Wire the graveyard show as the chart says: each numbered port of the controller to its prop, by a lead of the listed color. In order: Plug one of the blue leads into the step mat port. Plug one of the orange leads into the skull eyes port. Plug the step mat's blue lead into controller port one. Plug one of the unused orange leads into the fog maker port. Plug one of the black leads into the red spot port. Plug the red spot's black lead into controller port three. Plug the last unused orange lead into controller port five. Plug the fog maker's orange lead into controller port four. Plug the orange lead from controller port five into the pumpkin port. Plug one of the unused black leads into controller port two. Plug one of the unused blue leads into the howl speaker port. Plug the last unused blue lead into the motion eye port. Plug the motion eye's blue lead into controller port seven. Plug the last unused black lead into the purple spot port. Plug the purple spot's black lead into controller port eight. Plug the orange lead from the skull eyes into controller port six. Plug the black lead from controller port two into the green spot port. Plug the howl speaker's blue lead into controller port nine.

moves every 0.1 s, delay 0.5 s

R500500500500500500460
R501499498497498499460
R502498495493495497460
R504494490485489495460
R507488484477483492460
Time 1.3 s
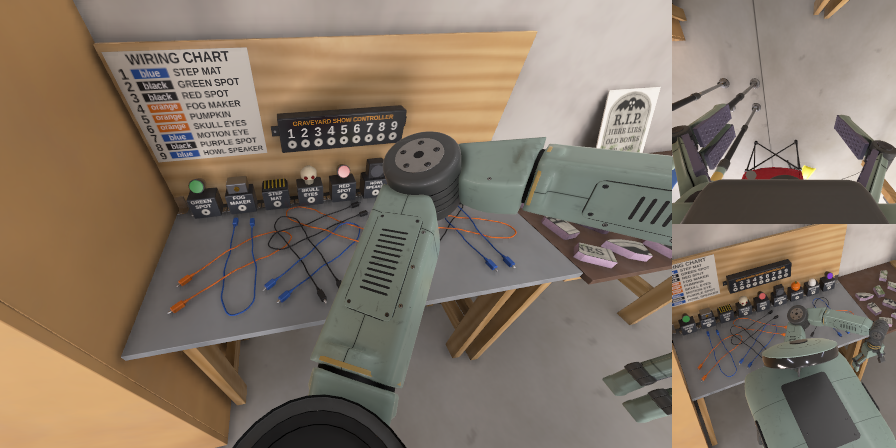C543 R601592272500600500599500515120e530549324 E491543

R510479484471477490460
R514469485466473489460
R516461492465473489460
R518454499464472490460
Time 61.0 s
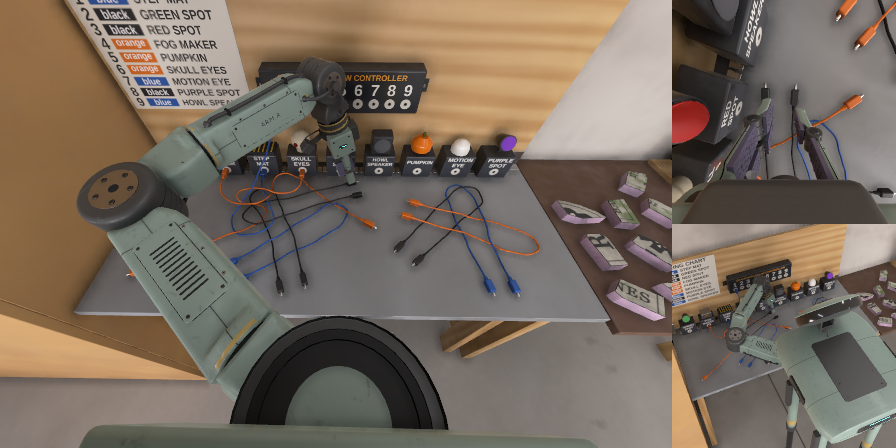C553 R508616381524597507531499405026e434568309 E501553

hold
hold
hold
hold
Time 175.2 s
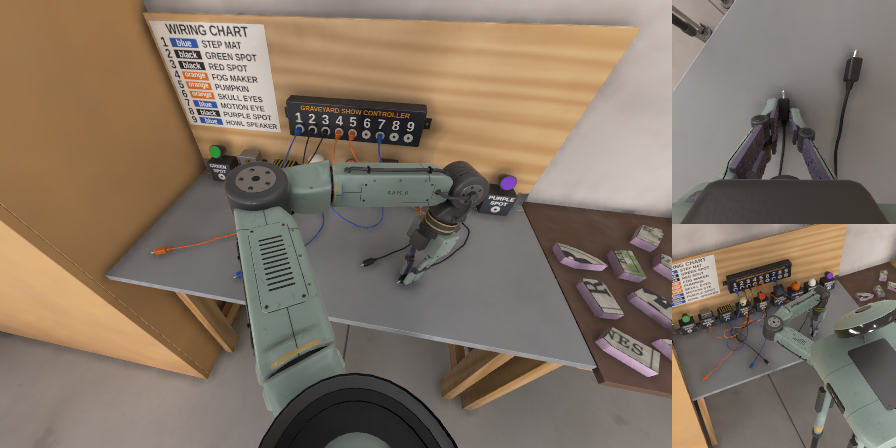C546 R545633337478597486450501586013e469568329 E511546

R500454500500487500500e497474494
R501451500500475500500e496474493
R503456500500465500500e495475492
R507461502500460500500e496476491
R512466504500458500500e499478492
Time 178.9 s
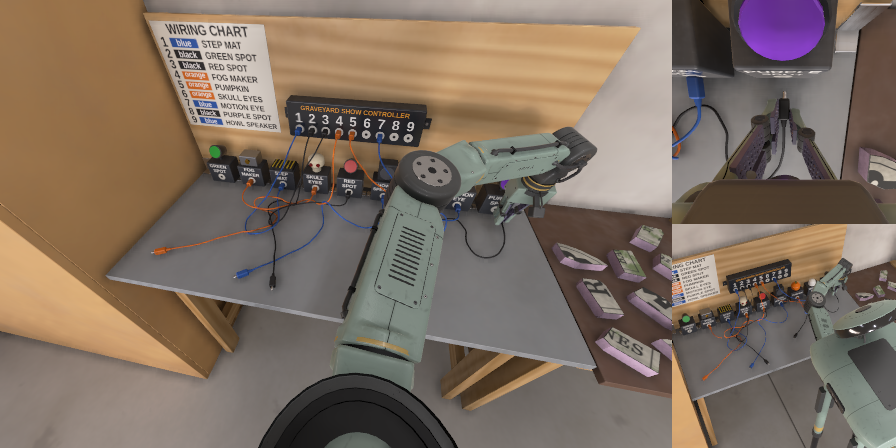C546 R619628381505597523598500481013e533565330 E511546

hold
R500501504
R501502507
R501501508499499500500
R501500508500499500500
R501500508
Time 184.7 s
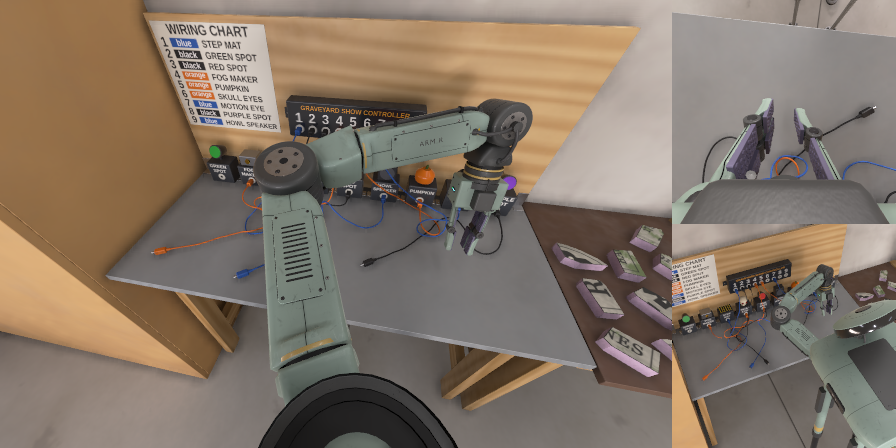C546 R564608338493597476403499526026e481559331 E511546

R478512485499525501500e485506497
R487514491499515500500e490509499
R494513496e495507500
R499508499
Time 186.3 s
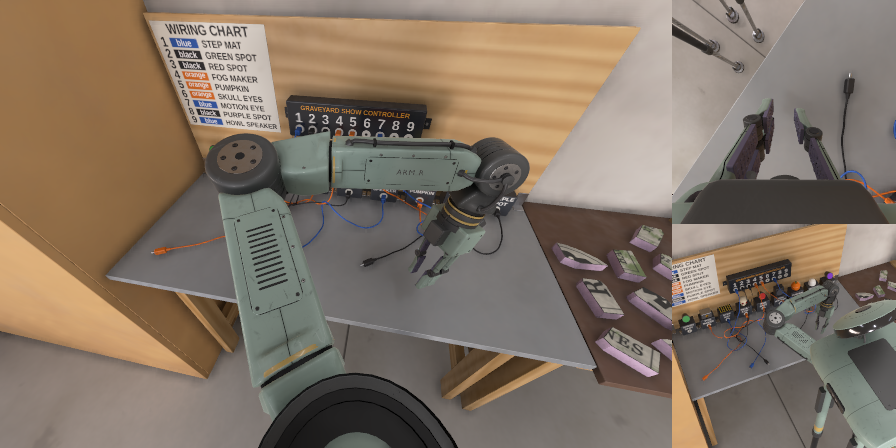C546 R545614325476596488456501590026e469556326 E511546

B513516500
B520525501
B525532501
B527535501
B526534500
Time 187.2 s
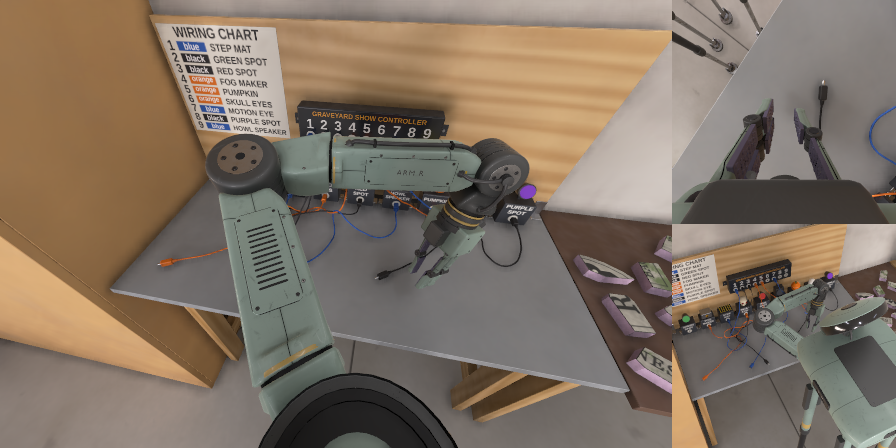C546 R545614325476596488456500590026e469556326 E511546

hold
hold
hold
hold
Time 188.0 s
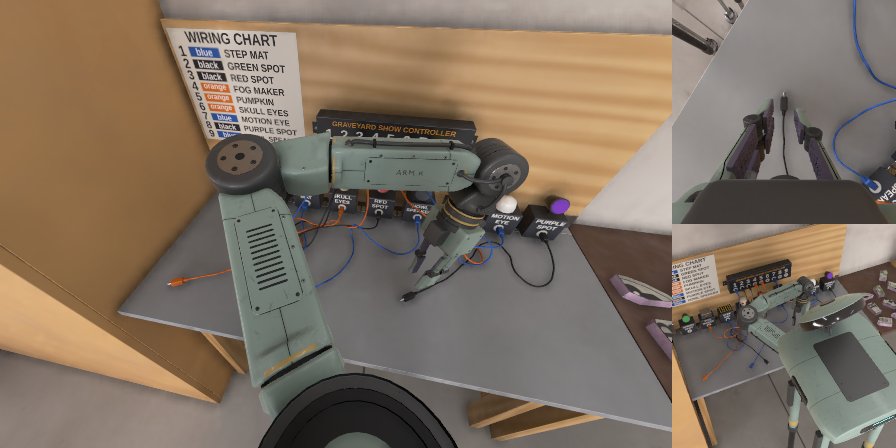C546 R545614324476596488456501590026e469556326 E511546

E451522
E440527
E451522
hold
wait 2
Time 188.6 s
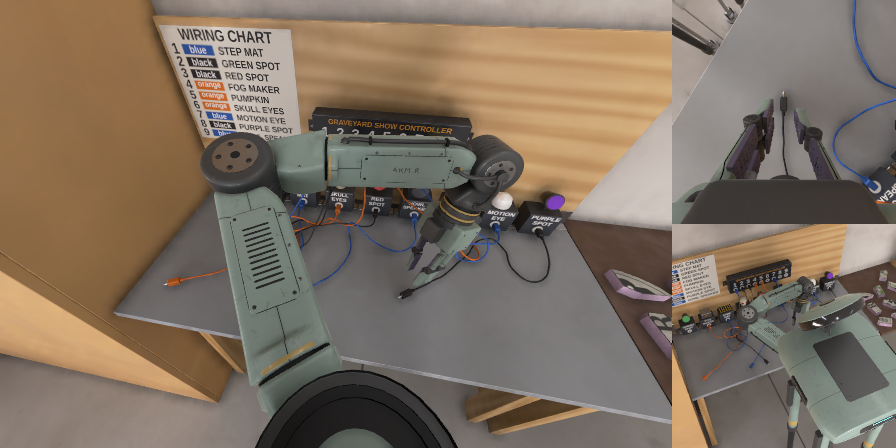C547 R539614327477596487451501587026e463555324 E508547

hold
hold
hold
hold
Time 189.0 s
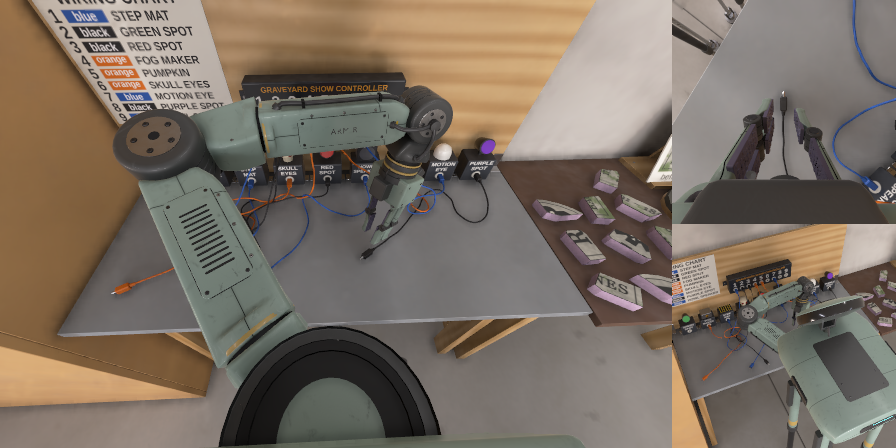C552 R519612334480596483435501576026e445554316 E497552

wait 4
R500497499
R500495499
hold
hold
R501503500
R502515500500501500500
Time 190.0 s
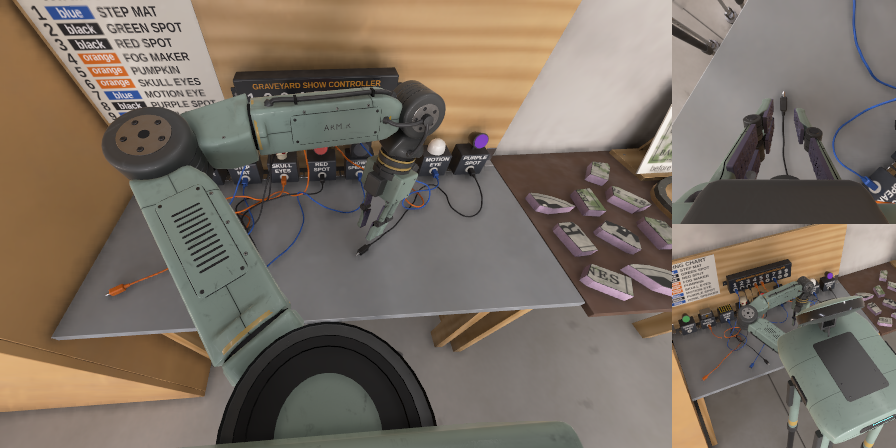C553 R518611334480596482435501576026e445553316 E496552

R503528500500502501500e503512506
R502534500e502514506
R501533500e501516505
R500527500e499513503
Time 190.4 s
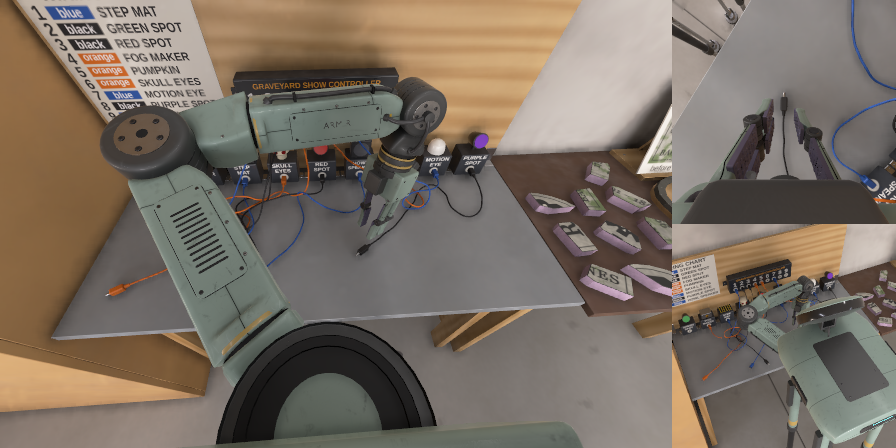C553 R518611334480596482435500576026e445553316 E496552

R500520500
R500511500
R500505500
hold
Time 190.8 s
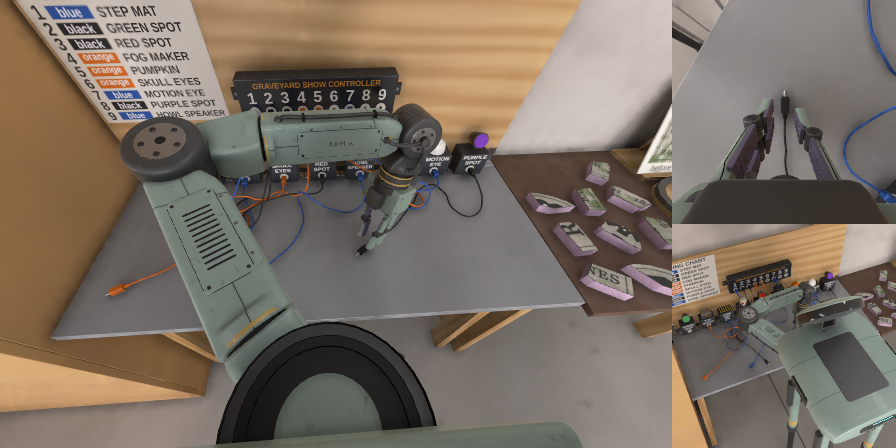C553 R519624334479596482436500577026e446559319 E496552

hold
R500500500500500499474
hold
R500500500500500500500
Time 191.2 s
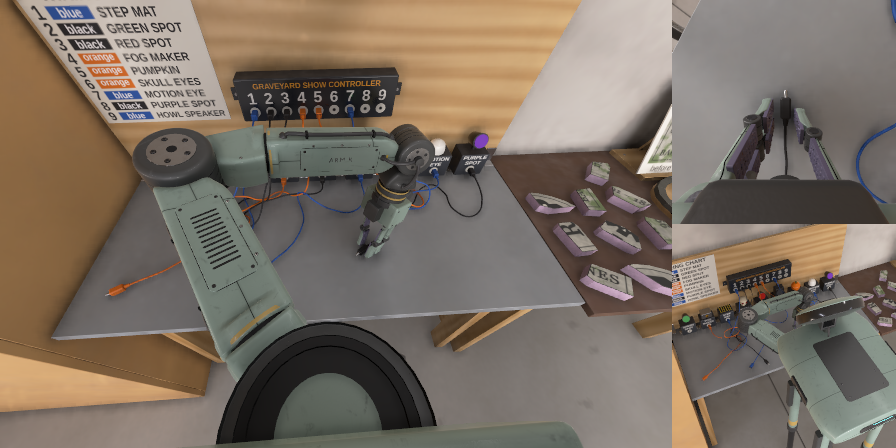C553 R519630334479596483436500577026e446562319 E496552

hold
hold
hold
hold
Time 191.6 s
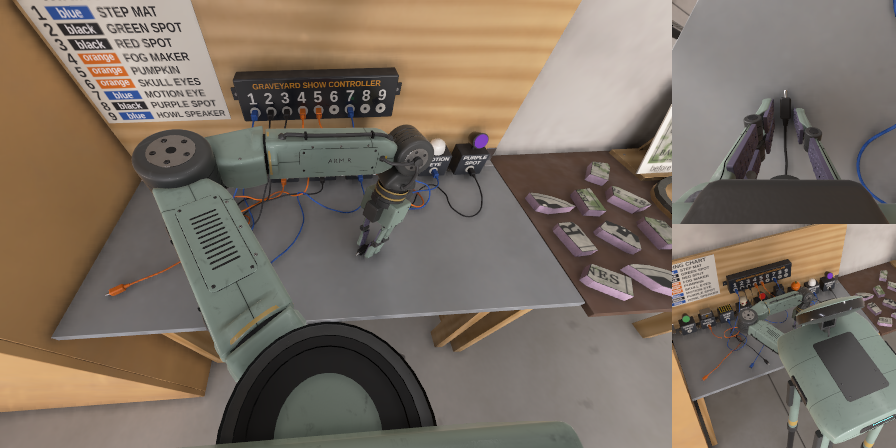C553 R519630334480596483436501577020e445563319 E496552

hold
hold
hold
R500502500
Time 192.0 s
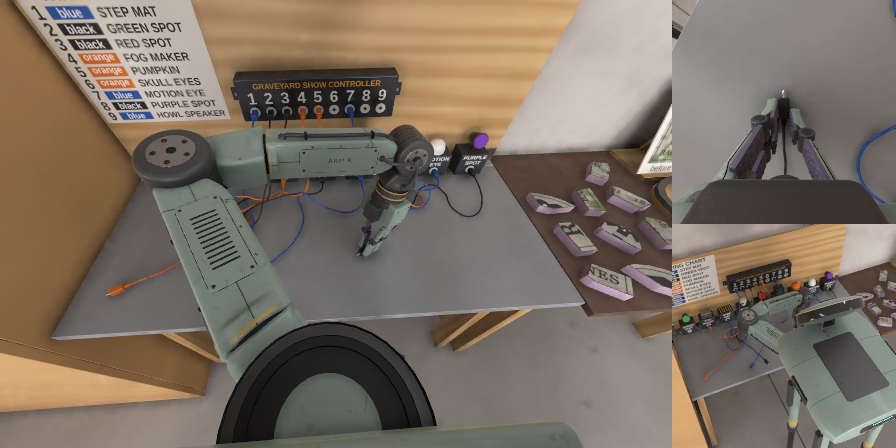C553 R519630334480596483436500577013e446563319 E496552

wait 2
R500494500
R500484500500498500500
R500474501500488500500e498484495
R500468502500476500500e496480492
R500467504500466500500e494481490
R501470506500459500500e492483488
R501475508500458500500e492484488
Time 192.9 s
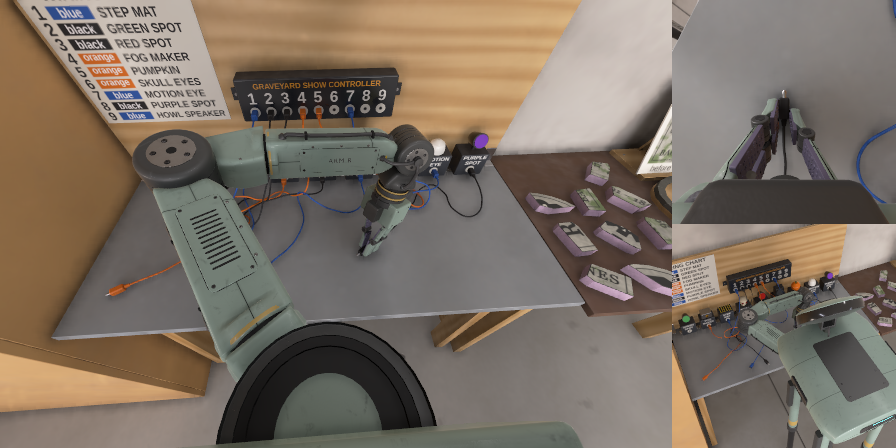C553 R519628334480596483436500577013e445561319 E496552

R501478510500457500500e491483486
R501479511500456500500e491482485
R501481511500458499500
R501483512500457499500e488499488
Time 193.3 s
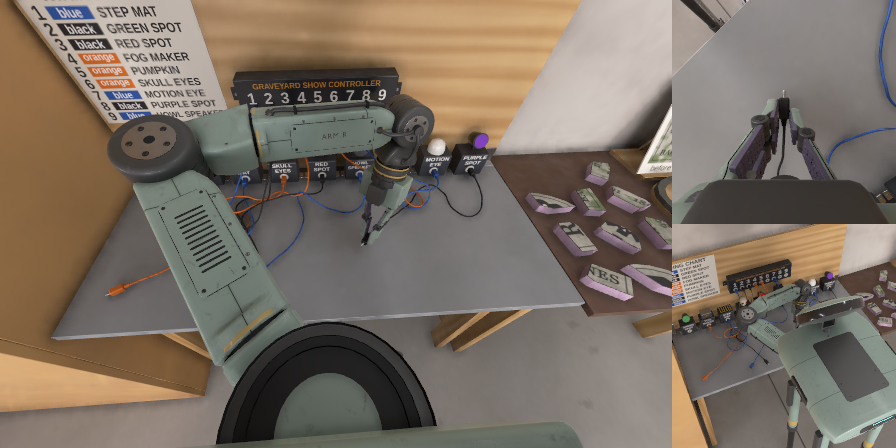C553 R520615335488596477411500546013e443553314 E496552

R501484513500456500500e489501489
R501484514500456500500e489503490
R501484513501457500500e490499489
R501486513500458500500e492499490
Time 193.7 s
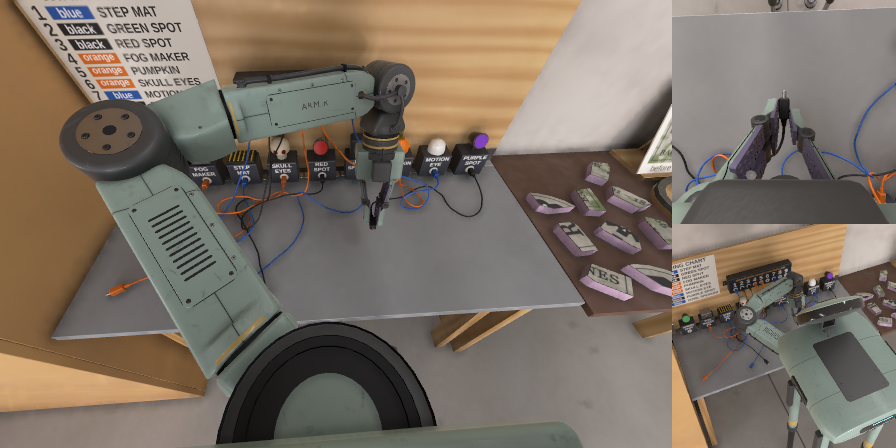C553 R520605340505596474402500482013e439546308 E496552

R501486514500457500500e493496490
R500486515500457500500e495497492
R500485515500456500500e496498495
R500485516500456500500e499501499
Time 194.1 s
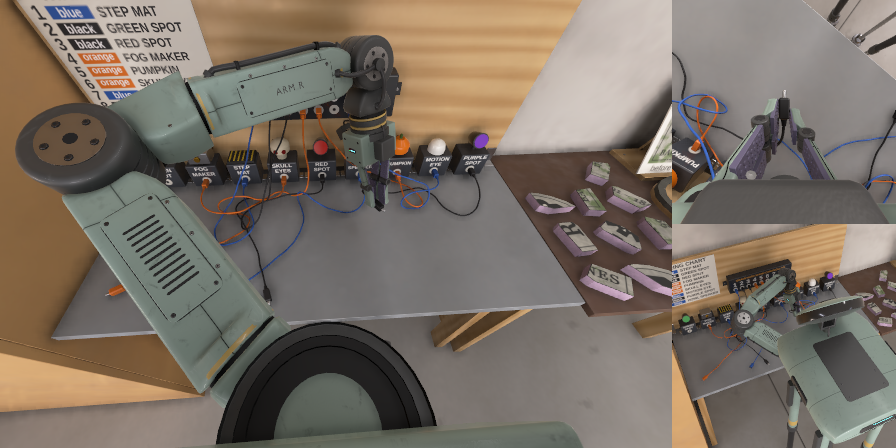C553 R521598345520596483433500426013e434547303 E496552

R500486516500457500500e501498501
R500486516500457500500e504497503
R500485516500456500500e507498508
R500485518500457500500e511499512
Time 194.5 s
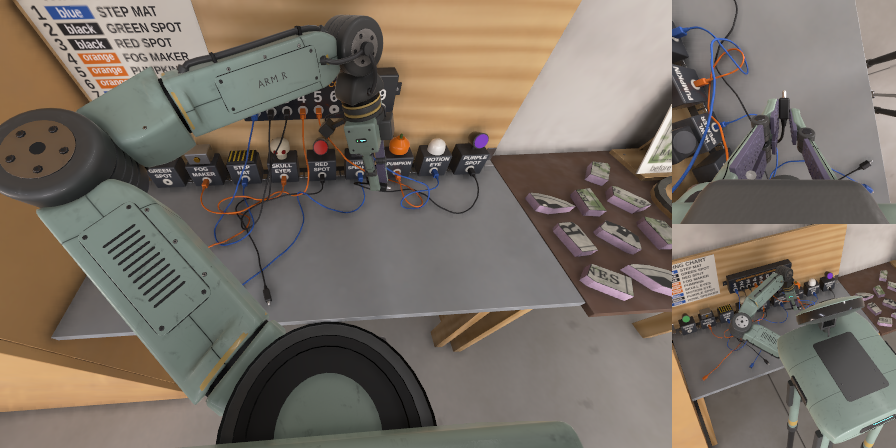C553 R521592352526596498492500400013e432546300 E496552

R500485520500456500500e514495514
R499486521501457500500e518495516
R499487523501458501500e521490516
R499490529500459500500e525486516
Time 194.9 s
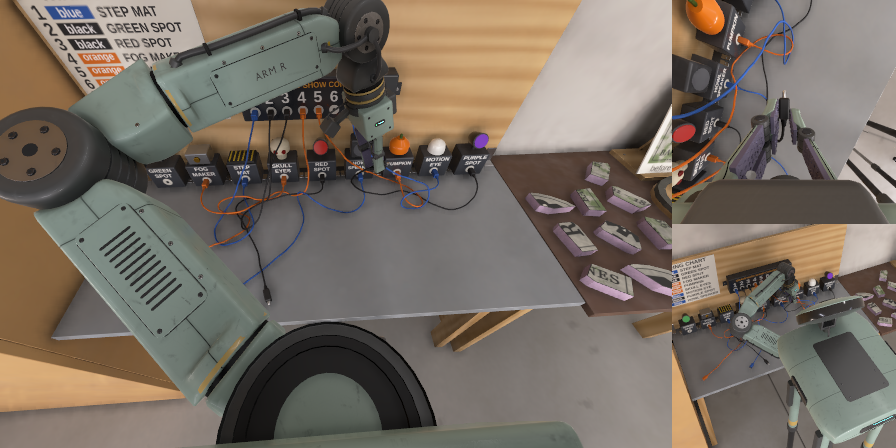C553 R521585359522596514554500416013e434545302 E496552

R498494534500465500500e525496520
R498500537501479500500e521507520
R498506537e516508517
R498506527
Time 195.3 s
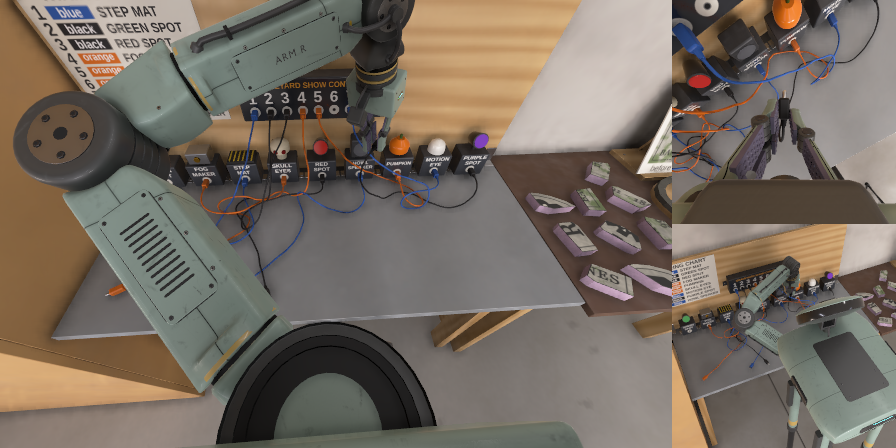C553 R520579367509596525594500465013e441542308 E496552

R498503516
R499501508
hold
R500500500500500500500
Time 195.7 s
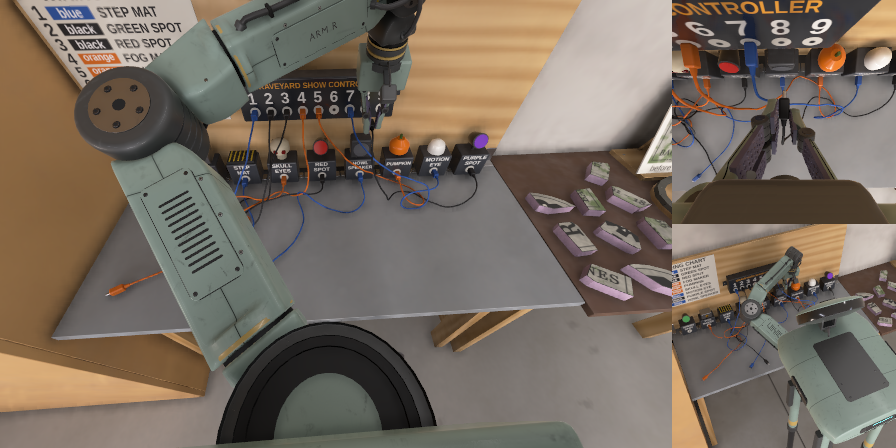C553 R520577382498597525600500507013e451543316 E496552

hold
hold
hold
hold
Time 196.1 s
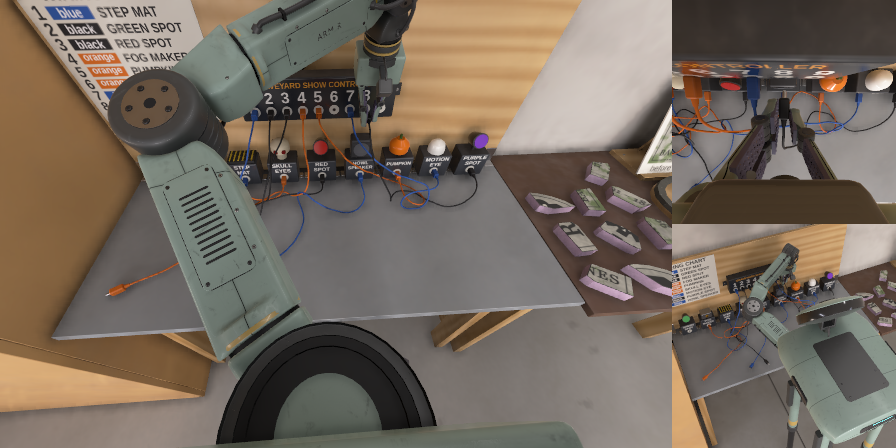C553 R519579389498596526600500507013e453544318 E496552

hold
R500499504
R499498507499500500500
R499499508
R499500508
R499500508
R500500508
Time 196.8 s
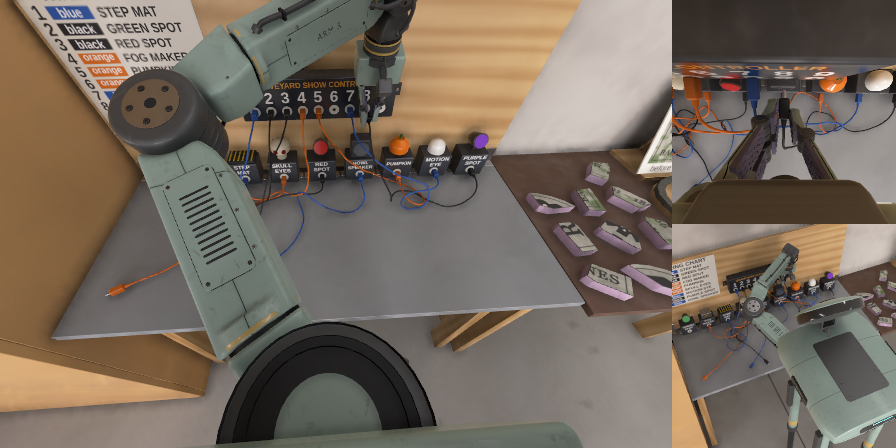C553 R519578389498596526600500507013e453544318 E496552

R500500508
R500500509
R500500509
R500500508
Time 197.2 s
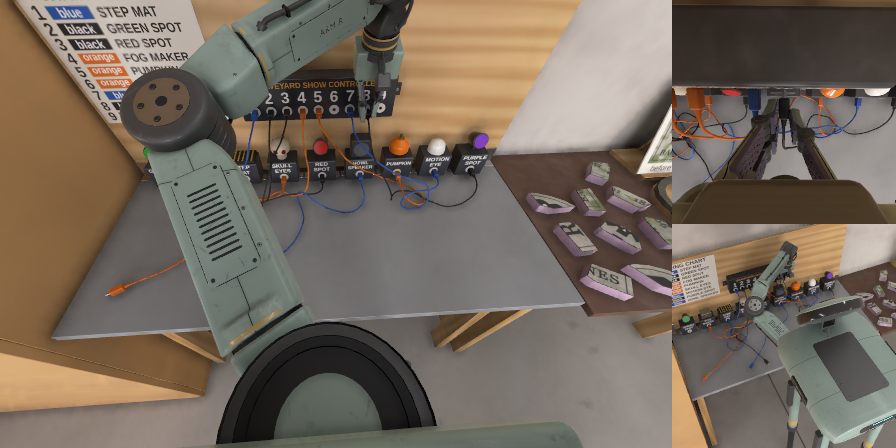C553 R519578393498597525600500507013e455544320 E496552

R500500506
R500500505
hold
hold
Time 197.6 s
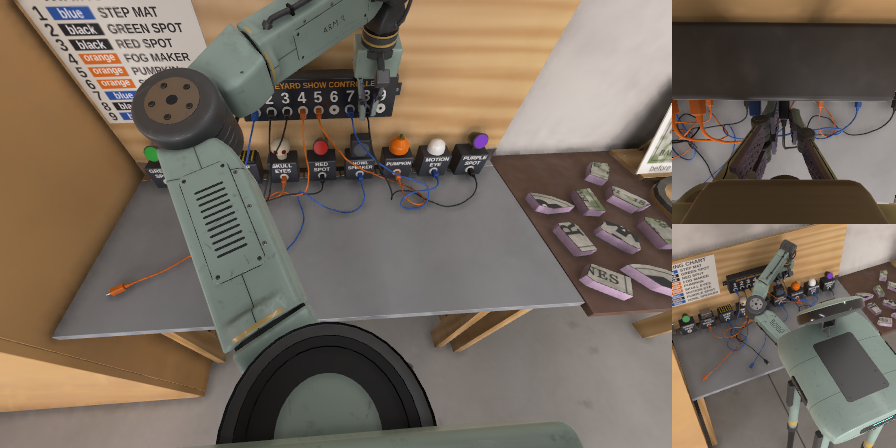C553 R518578395498597524600500507013e457545321 E496552

R500500501
R501500498
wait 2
R500500498500500500513
hold
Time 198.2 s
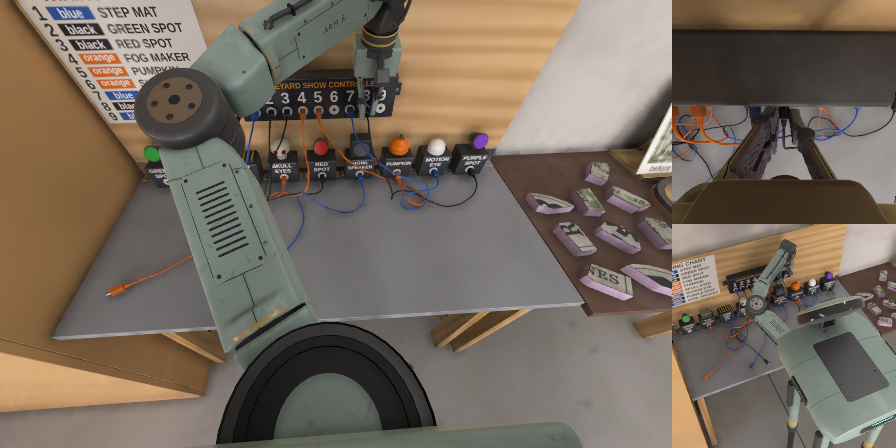C553 R518578395498597524600500507013e457545321 E496552

hold
hold
R500499500
R501493496e500493497
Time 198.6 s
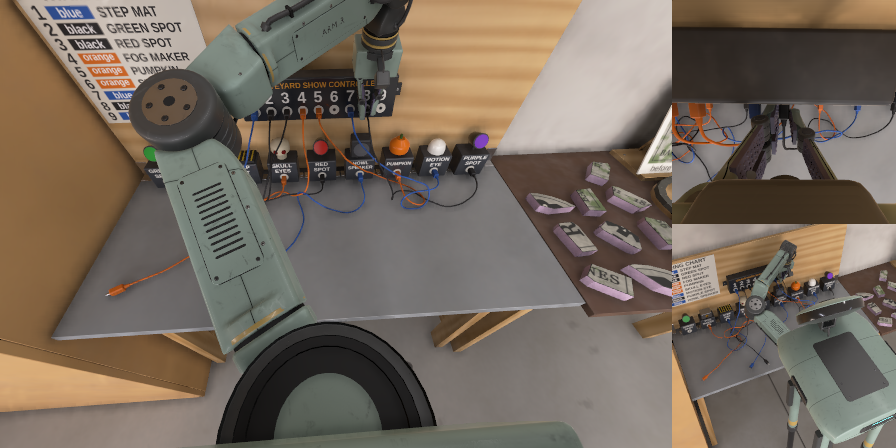C553 R518578395498597526600500507014e456545320 E496552

R501486488
R501485469
R499489453e477492481
R483499447500498500500e465496472
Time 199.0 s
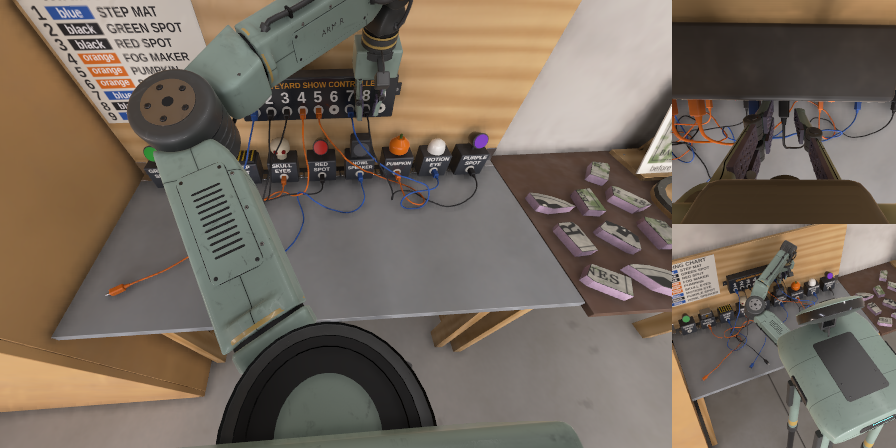C553 R518578394498597526600500507026e456545320 E496552

R466509448499494500500e456503465
R451515456498487499500e455507460
R443517465498480499500e459507458
R443517472499476500500e466506459
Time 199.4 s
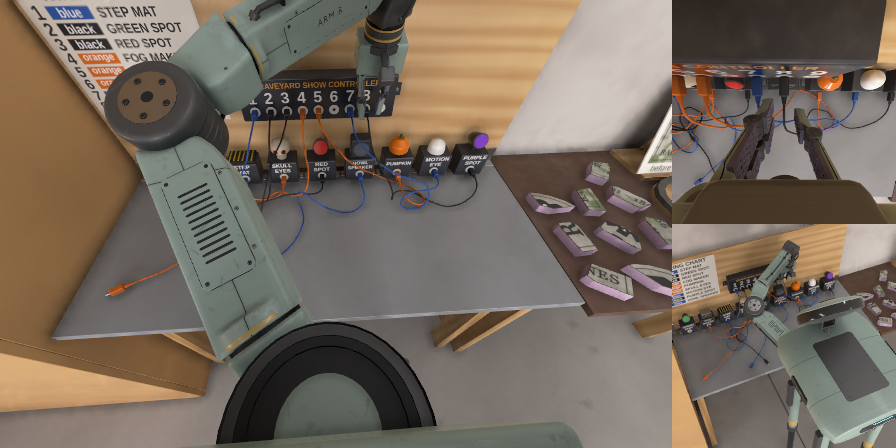C553 R519573382498596526600500507026e450541315 E496552

R443517473499473500500e471505459
R443516474499470500500e475504458
R444516474499469500500e479503459
R446515475499468501500e483502461
